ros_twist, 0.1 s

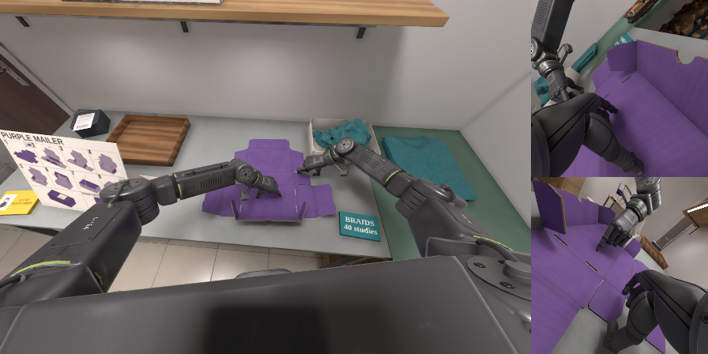R 523 -227 18, 3 13 -99, 15 98 13, 29, tips 13 11 91, 13 68 92, 5 36 62, -8 34 55, -18 33 50. L 441 -52 12, 0 1 -100, 2 100 1, 56, tips 13 7 104, 12 -87 104, 5 -37 63, -8 -34 56, -18 -33 50. Base. Head -6 57. Camera 120 -6 663, 54 -5 -84, -10 -100 0

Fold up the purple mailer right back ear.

right_twist: {linear: {x: -0.004, y: 0.010, z: -0.056}, angular: {x: 0.00, y: 0.00, z: 0.00}}
right_gripper: {position: 0.029}
right_thumb: {thumb_x: 0.000, thumb_y: 0.000, thumb_z: 0.000}
right_index: {index_x: 0.000, index_y: 0.000, index_z: 0.000}
right_middle: {middle_x: 0.000, middle_y: 0.000, middle_z: 0.000}
right_ring: {ring_x: 0.000, ring_y: 0.000, ring_z: 0.000}
right_little: {little_x: 0.000, little_y: 0.000, little_z: 0.000}
left_twist: {linear: {x: 0.000, y: 0.000, z: 0.000}, angular: {x: 0.00, y: 0.00, z: 0.00}}
left_gripper: {position: 0.054}
left_thumb: {thumb_x: 0.000, thumb_y: 0.000, thumb_z: 0.000}
left_index: {index_x: 0.000, index_y: 0.000, index_z: 0.000}
left_middle: {middle_x: 0.000, middle_y: 0.000, middle_z: 0.000}
left_ring: {ring_x: 0.000, ring_y: 0.000, ring_z: 0.000}
left_little: {little_x: 0.000, little_y: 0.000, little_z: 0.000}
cmd_vel: {linear: {x: 0.000, y: 0.000}, angular: {z: 0.00}}
head: {pan: 0.00, tilt: 0.00}
